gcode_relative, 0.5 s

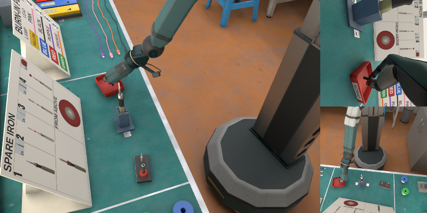R 646 -344 41, 10 -59 -80, 99 17 0, 0, tips 16 34 124, 17 51 125, 6 44 63. Camera 909 429 840, -34 -55 -76, -86 51 2

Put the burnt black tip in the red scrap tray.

G91 G1 X0.0 Y0.3 Z-8.0 A0.0 B0.0 C0.0 S8.9
M100 (thumb) -1.2 -17.8 2.8
M100 (index) -1.7 12.9 2.2
M100 (middle) 0.0 -0.5 2.5
